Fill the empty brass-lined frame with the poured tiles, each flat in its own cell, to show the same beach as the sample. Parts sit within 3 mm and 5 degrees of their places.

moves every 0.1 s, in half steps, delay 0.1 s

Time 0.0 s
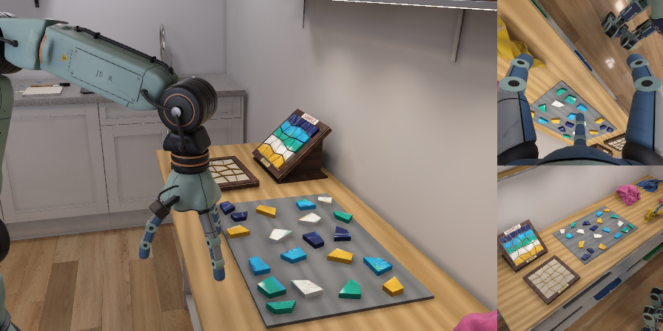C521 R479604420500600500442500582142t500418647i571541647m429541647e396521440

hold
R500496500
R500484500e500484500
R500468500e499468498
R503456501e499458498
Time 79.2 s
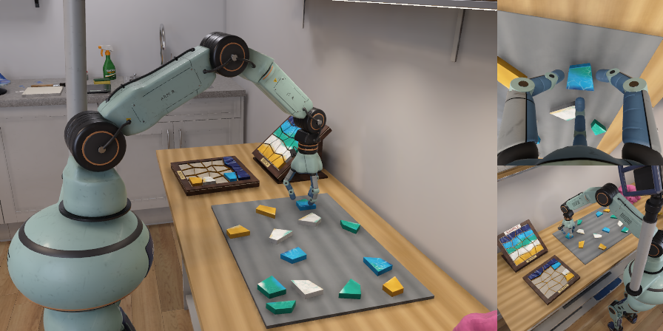C521 R547653580500600500599500488056t500464647i531518647m469518647e486538544

R501518502
R500510500t500505500i495497500m505497500
Rt500505500i495497500m505497500
Rt500505500i499500500m505497500
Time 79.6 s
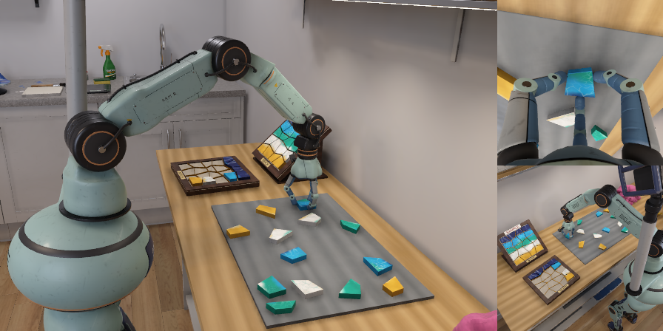C521 R547657580501600500599499488046t500469647i527515647m473515647e487541545

Rt500502499i496498498m504498498
Rt500505498i491495497m508496497
Rt500506497i490494496m508495496
R500498500m507496497
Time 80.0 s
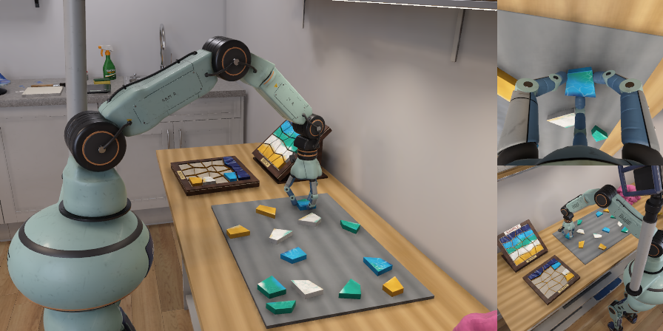C521 R547657580501600500599499488042t500470647i525515647m476514646e487541545

R500486500i493494497
R498472501
R489464509499494498500
R478464519499486498500
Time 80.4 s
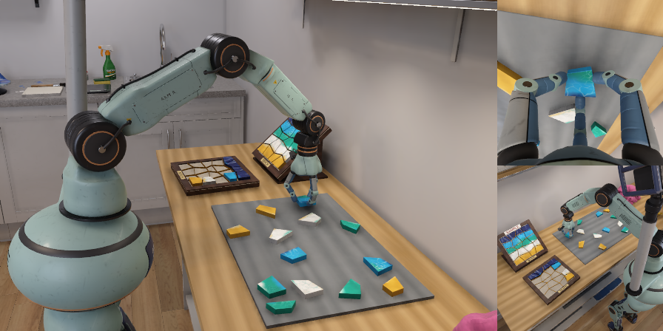C521 R546653580501600500599499488042t500470646i525515646m476514646e486539545

R463466534497474497500
R449470547496464495500
R437476559495456494500m505495498
R429482565492450493500
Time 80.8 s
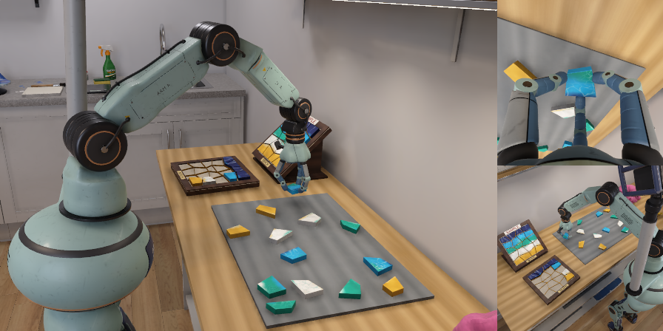C521 R537646589505600498599495511041t500470646i525514646m476514646e479532547

R427490566490448493500
R424496570490448493500
R424500570489448496500
R425500567489450496500
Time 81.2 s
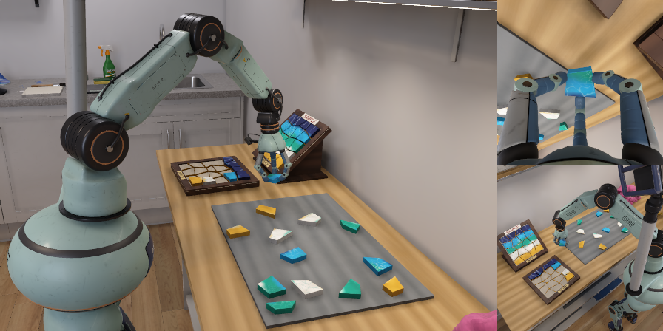C521 R521644604512599494587493549041t500470646i524514646m476514646e469528556

R425502567489450496500
R425500567487448495500t500507498i495494498
R424500570485448496500
R426500569486450498500
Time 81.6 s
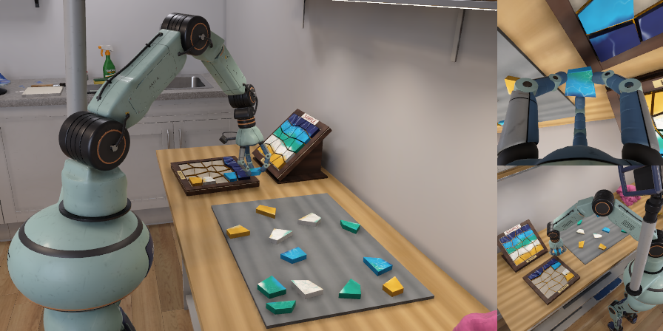C521 R505644619518598490561496579041t500470646i525514646m476514646e459528565

R425502567486450498500
R427500566486450498500
R435500560486456498500
R446502551487464499500m504495498
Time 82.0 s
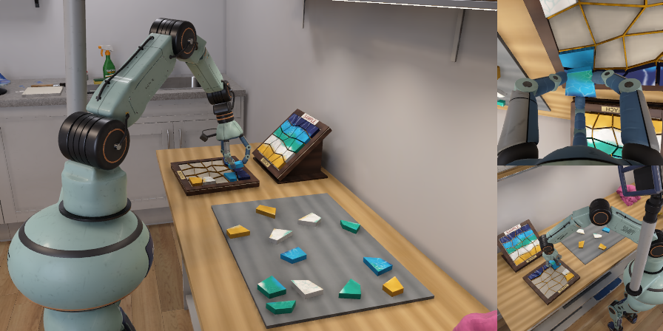C521 R489644634524596487527506596041t500470646i525513646m476514646e449532574

R459506536491474500500
R473510523496482500500
R486510513496490500500
R496504506
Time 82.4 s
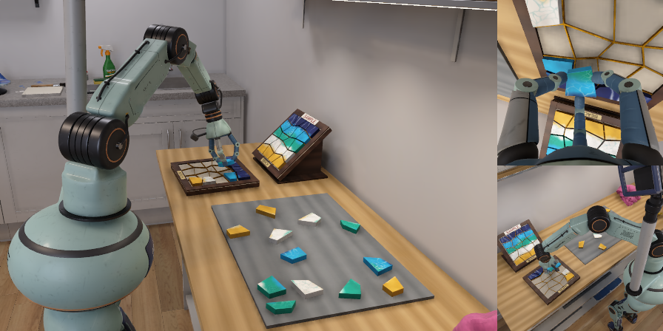C521 R482646641527595486509512599041t500470646i525513646m476513646e444537580

hold
hold
hold
hold
hold
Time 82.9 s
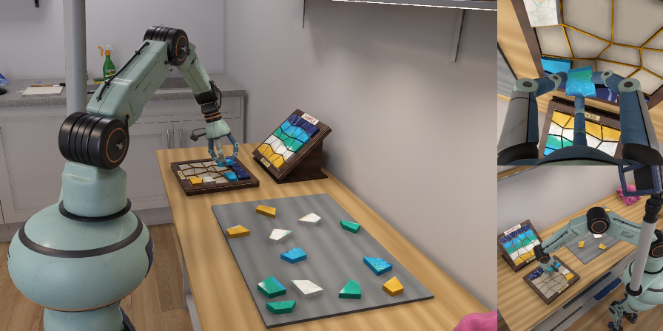C521 R482646641527595485509513599040t500470646i524513646m476513646e443538581

R501508502501502502500
R503516503501504502500
R503520501501504502500
R500520500
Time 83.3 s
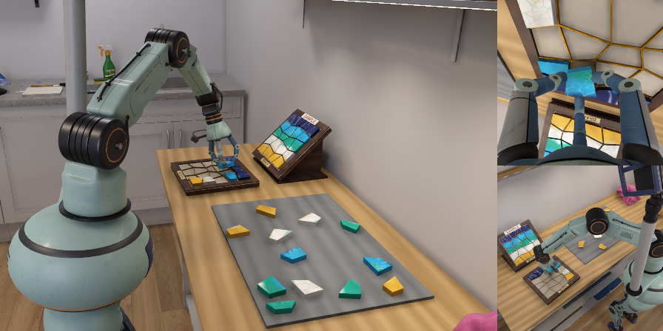C521 R482648641526595485511513599041t500470646i525513646m476513646e444539581

R500518500
R500514500t500505498i496496498m503497499
Rt500502500i498498500m501499500
Rt500499500i501500500m499501500
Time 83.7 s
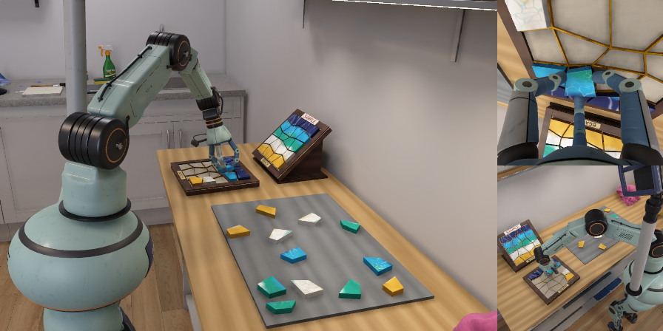C521 R482652642526595485511512599042t500469646i526514646m476512646e445542582

Rt500497500i502501500m497502500
R500502500t500496500i504502500m496503500
Rm497502500
Rt500499500i503502500m497502500
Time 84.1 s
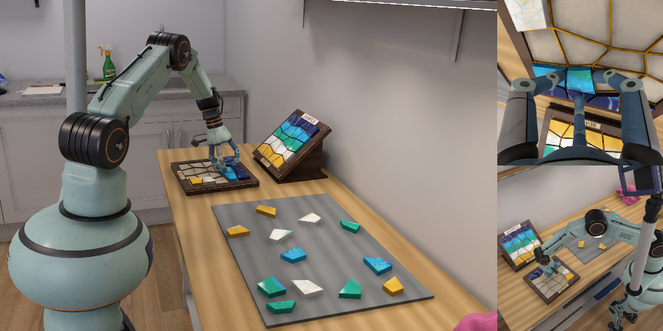C521 R482652641526595485511512599049t500465647i528515646m472514646e445542582

Rm498502500
Ri501501500m498502500
Ri501501500
Rm499501500
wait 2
R500486500
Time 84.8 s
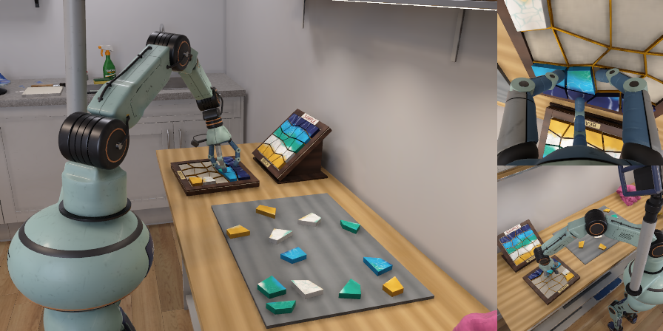C521 R482652641526595485511512599054t500465647i531517646m469517646e445542583

R501470497
R502464486
R505468472500502500500t500497500i503502500m497502500
R511480451501504502500
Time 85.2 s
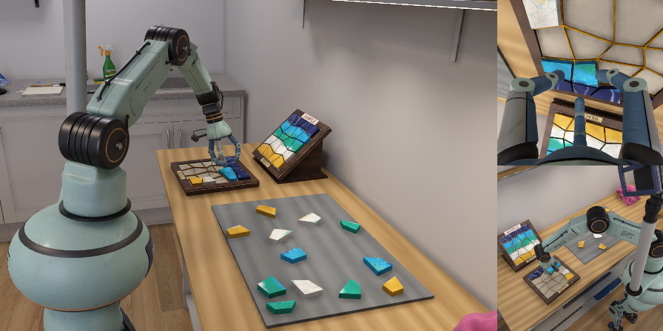C521 R482646639526595485511512599055t500465647i531517646m469517646e444538580

R517494431503504503500
R520500412503504503500
R521500401502506505500
R521500396502508505500
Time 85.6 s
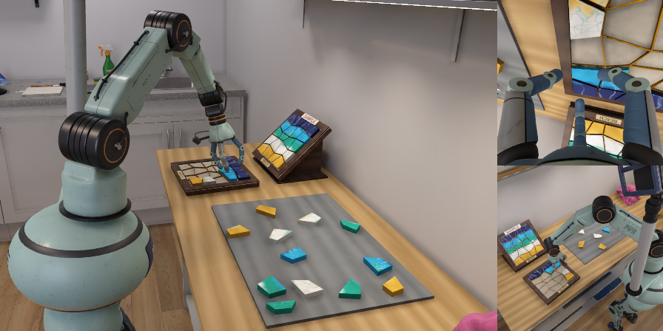C521 R485644623524596487514510598061t500462647i534519646m466519646e447527572

R522500398503506503500
R522500398503506503500
R522498398502506505500
R522498398502506505500
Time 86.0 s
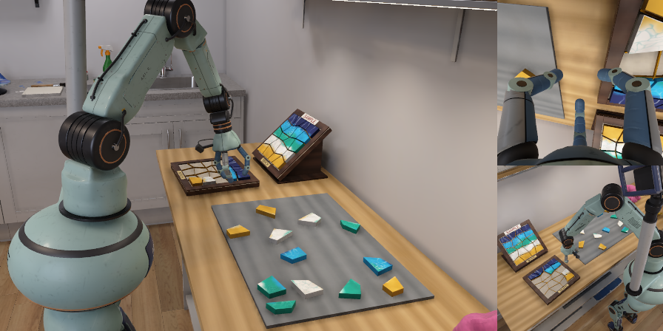C521 R490644600520597489519507598061t500462647i534519646m466519646e451517559

R522500398502508504500
R523502395502508504500
R524500397502506505500
R522500398502506505500
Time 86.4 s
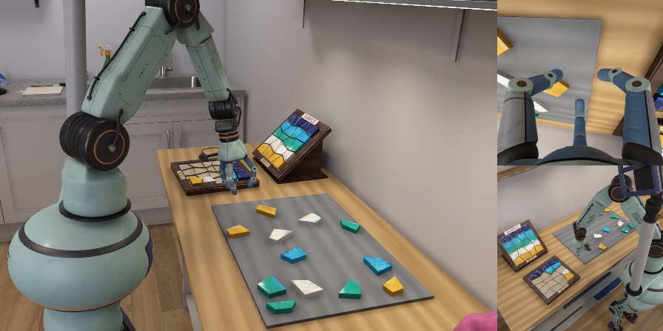C521 R494644577516598491524505597061t500462647i534519646m466519646e454510547

R521500396502506504500
R522500398502506504500
R522500398502506504500
R524500397502508504500
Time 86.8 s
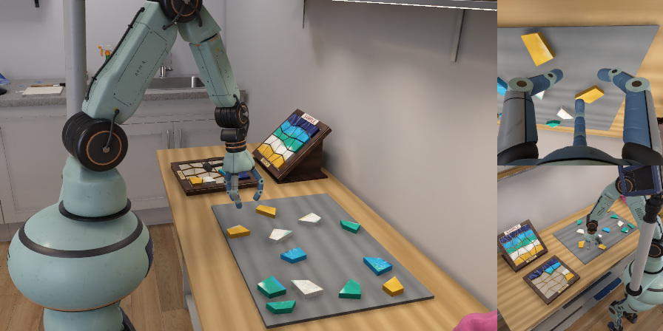C521 R499644555512599493528503596061t500462647i534519646m466519646e458506535

R524500397502506504500
R521498396502506504500
R521498396502506504500
R524500397502506504500
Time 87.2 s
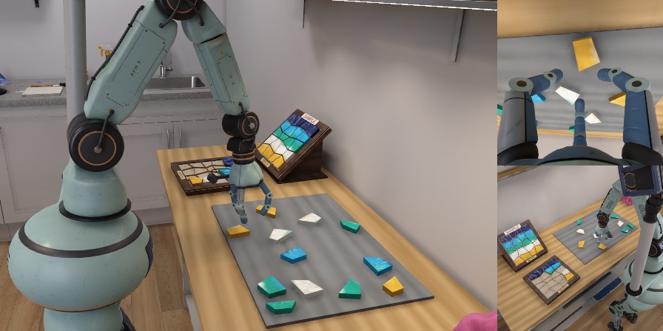C521 R503644532509599495532502595061t500462647i534519646m466519646e460504523

R524500397502506504500
R522500398500506504500
R523498395500508504500
R522500398502508504500
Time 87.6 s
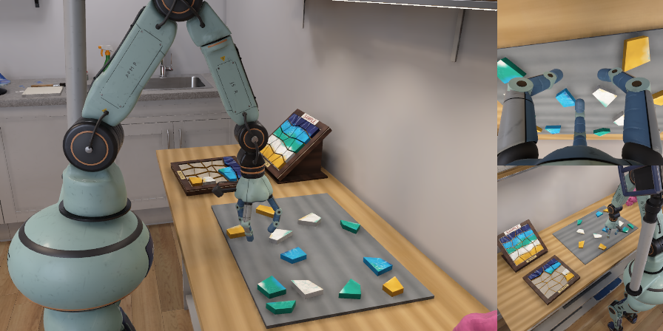C521 R507644509506600497537501593061t500462647i534519646m466519646e464504511

R522502398502506504500
R524506397500506504500
R524510397500506504500
R519518410500504504500
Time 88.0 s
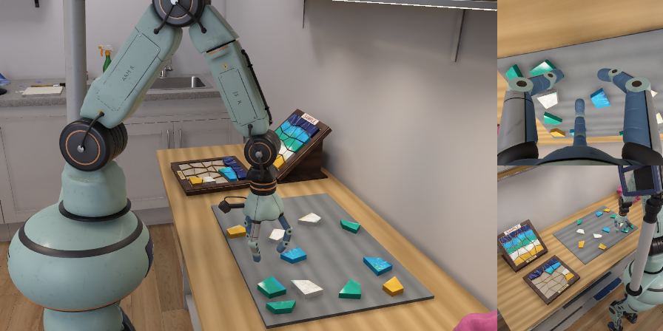C521 R512645487502600499542500591061t500462647i534519646m466519646e467506499

R515522425500504504500
R513522446
R509518463500502500500
R504510480500502500500
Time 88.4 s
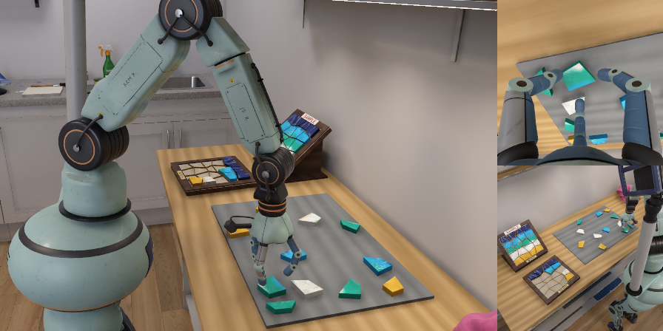C521 R515649472500600500544500590061t500462647i534519646m466519646e473511489

R501504493
hold
R500500500
hold
R500500500
hold
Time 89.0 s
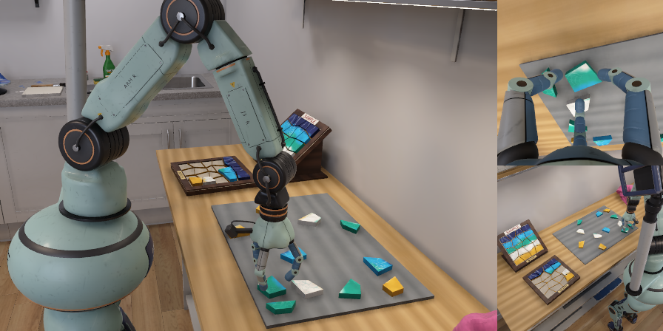C521 R515650470500600500545500590061t500462647i534519646m466519646e474513488

hold
R502510504499500503500
R502520505499498503500
R503524503
R500524500t500505500i496498500m504498500
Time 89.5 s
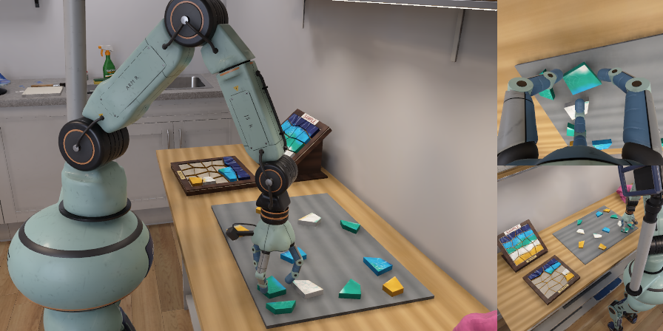C521 R515653471498600499544501590061t500462647i534519646m466519646e475514488

R500518500
R500510500t500505500i496498500m504498500
R500504500t500505500i496498500m504498500
R500502500i496498500m504498500
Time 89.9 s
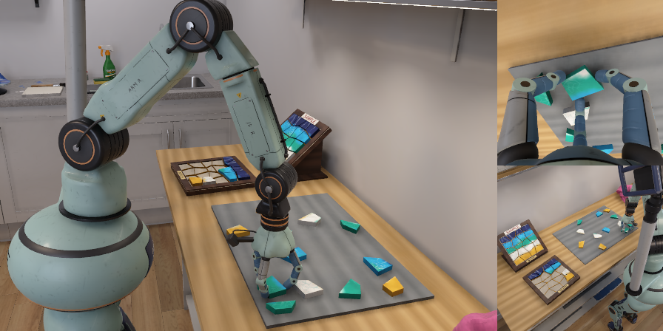C521 R515656471498600499544501590052t500467647i530517646m470517646e478517487

Rt500500499i496498500m499501500
Rt500503499i497498499m503498499
R500498500t500506498i495497498m506496498
R502486499
R501472502
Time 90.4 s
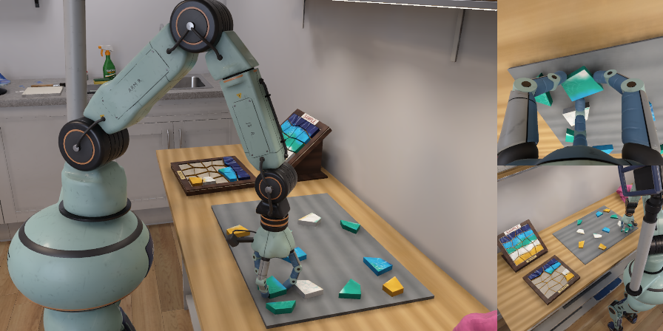C521 R515656471499600499544501590049t500468646i527516646m470517646e478517487

R495466513498500501500
R493464527
R487466548497502499500m506495498
R480470568497502499500
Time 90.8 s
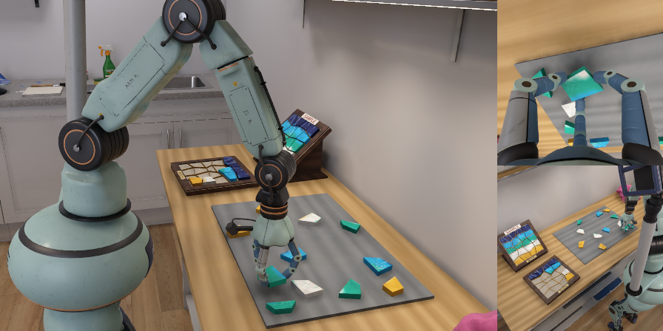C521 R515650474498600499544502590048t500469646i527516646m471517646e473512490

R475476586496502500500
R475484595496502500500
R475492599497502499500
R473498600497502497500
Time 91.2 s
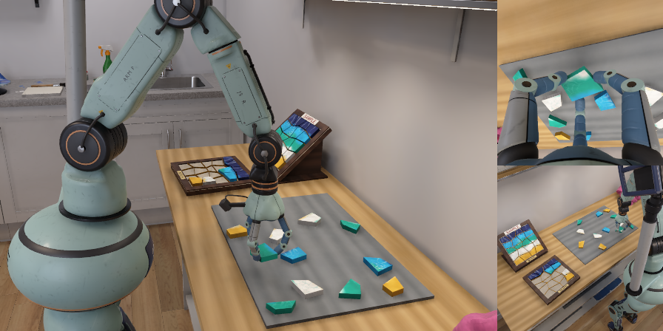C521 R510644491499600495545505589048t500469646i527516646m471517646e467506501

R472500598497502497500
R475500599497502499500
R475500599497502499500
R473500600497502499500i496499499
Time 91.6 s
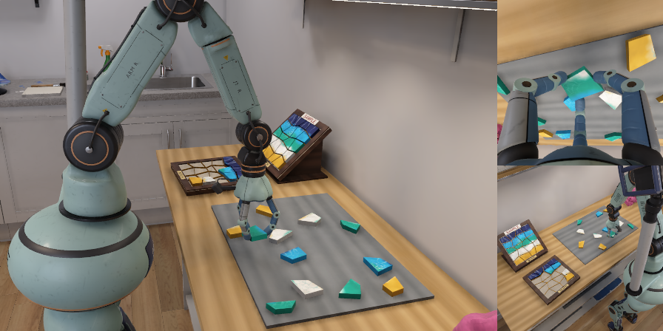C521 R505644513501600491547507588048t500469646i527516646m471517646e464504513

R473502600497502499500
R473502600497502499500
R474502597497502499500
R474500597497502499500
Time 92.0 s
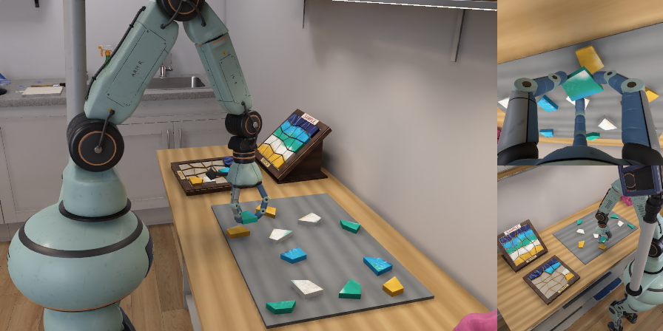C521 R499644535502599488548510587048t500469646i527516646m470517646e461505525

R473500600497502499500
R475500599497502499500
R475502599497502499500
R475502599497502499500
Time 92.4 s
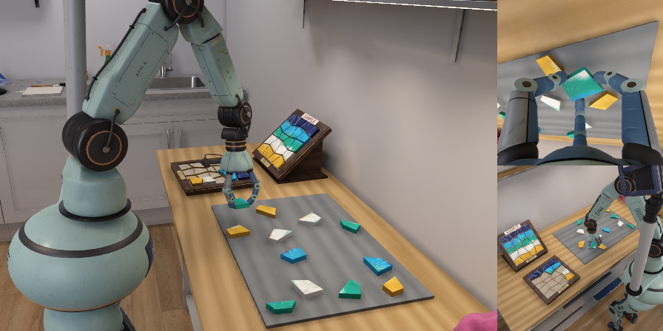C521 R494644557504599484550512586048t500469646i527516646m470517646e458507537

R475500599497502497500
R473500600497502497500i498499499
R473500600497502499500
R474500597497502499500
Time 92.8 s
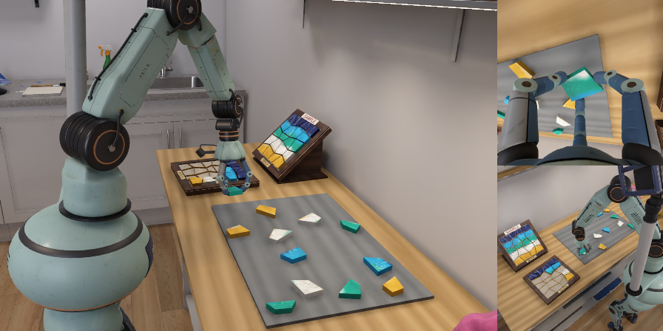C521 R488644579505598481551514585048t500469646i527516646m470517646e455512549

R474500597497502499500
R474502597495502498500
R474502597
R474500597497502499500
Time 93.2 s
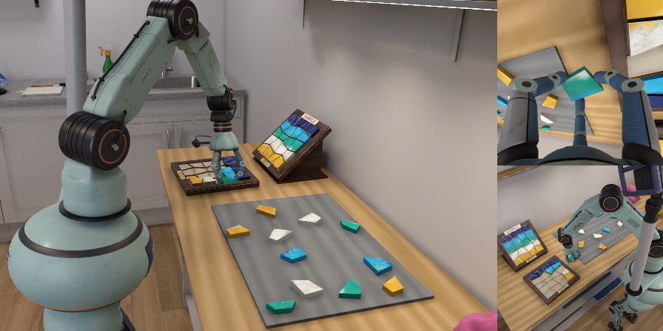C521 R483644600506597477553517583048t500469646i527516646m471517646e452520562

R476500588497502497500
R482502572
R486506552499500498500
R492508535
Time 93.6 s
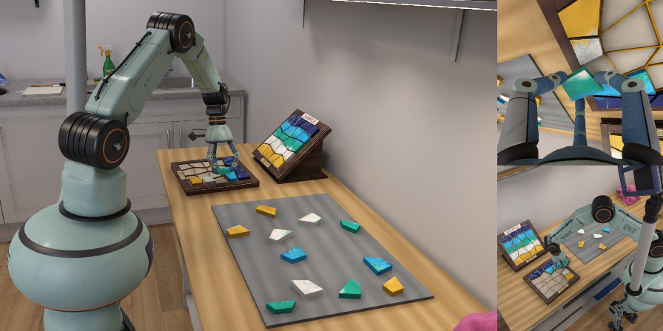C521 R478644619507596474554518582048t500469646i527516646m471517646e448529573

R496506520
R497504508
hold
hold
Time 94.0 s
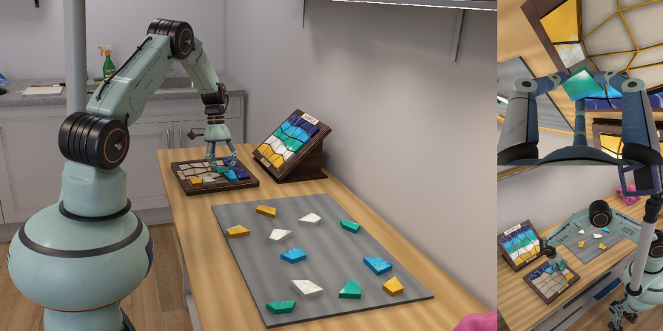C521 R477646624508596473554518582048t500469646i527516646m471517646e447533576

hold
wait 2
R502508499499500498500
R501516497498498496500
R499522498
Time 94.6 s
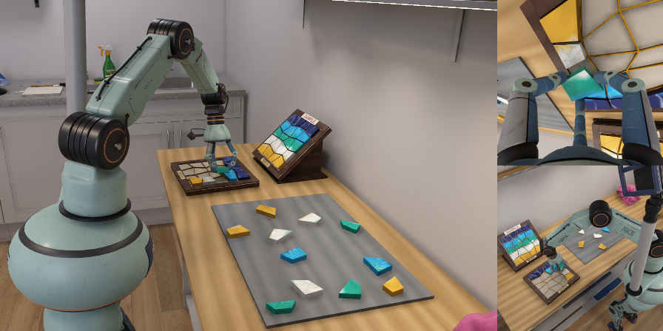C521 R477646624508596473554518582048t500469646i527516646m471517646e447533576

R500522500
R500518500
R500514500t500503499i498499500m504496499
Rt500501500i499500500m501499500
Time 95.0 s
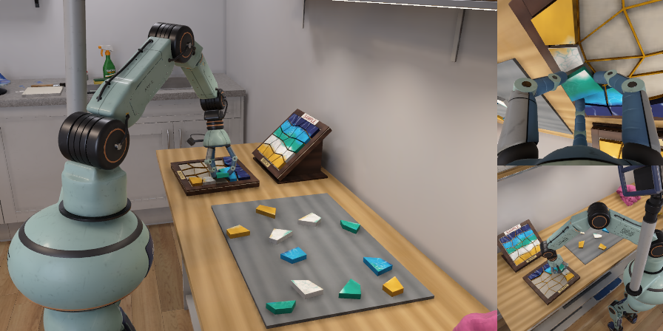C521 R477651624509596473554518582048t500469646i527516646m471517646e448535577

Rt500499500i501501500m499501500
Rt500497500i503502500m497502500
Rt500496500i504502500m496502500
Ri503501500m497501500
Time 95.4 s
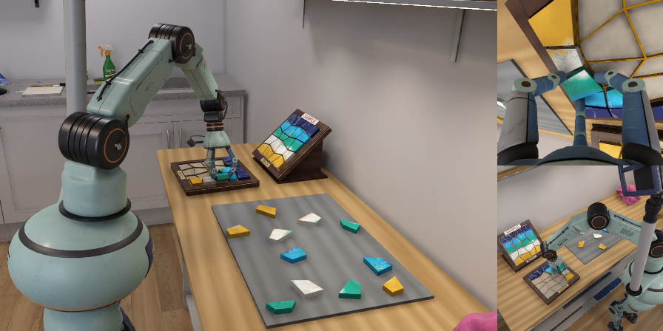C521 R477652624509596473554518582052t500467646i528517646m469518646e448536578

Rt500496500i502501500m499500500
Ri502501500
hold
hold
hold
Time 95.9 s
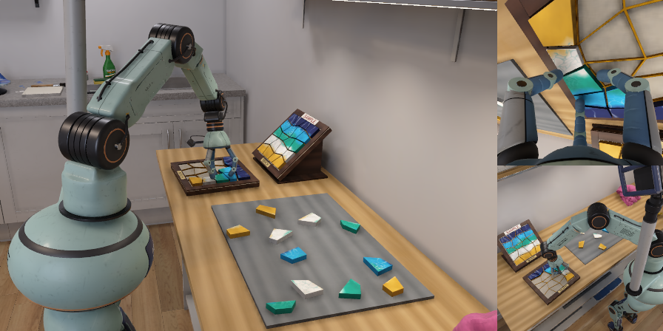C521 R477652624509596473554518582060t500462646i533519646m467519646e448536578

hold
R500486500i501500501
R504472498
R511464491502500499500
R522468481502502499500t500505500i496498500m504498500
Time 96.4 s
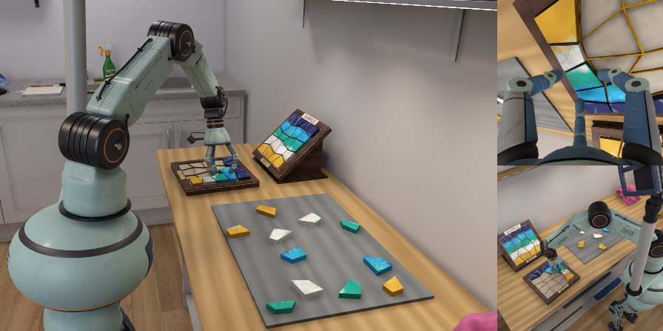C521 R477648624510596473554518583061t500462646i534519647m467519646e448534577

R541480468504506498500i495497500
R555494457504508498500t500505500i495497500m504498500
R570500446505508498500t500504500i495497500m504498500
R578500439507508497500t500501500i498499499m502499500
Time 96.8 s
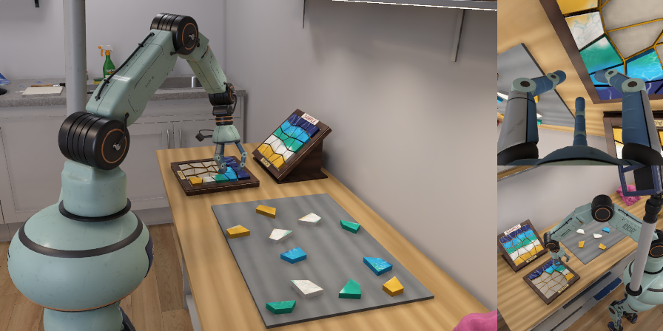C521 R487644616510597476557515581050t500467646i529516647m471517646e451529571

R582498434507508497500t500505499i494497498m506497499
R580500435507508497500t500501500i498499500m501499500
R583500436507510497500t500504499i494497499m505497499
R581500437507510497500t500499501i502501501m499500501
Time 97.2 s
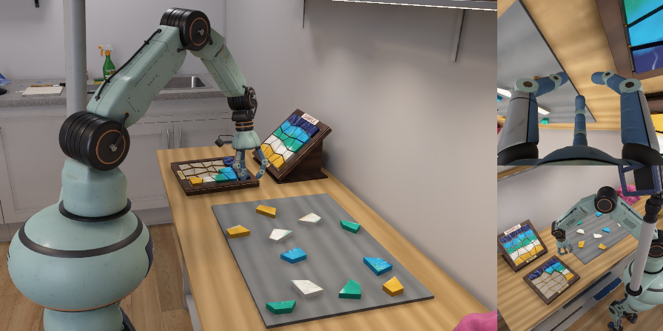C521 R505644602510598481563508577042t500471646i525514646m474515646e460525562

R580500435507510497500
R580500435507508497500
R583500436507508497500
R581500437508510499500
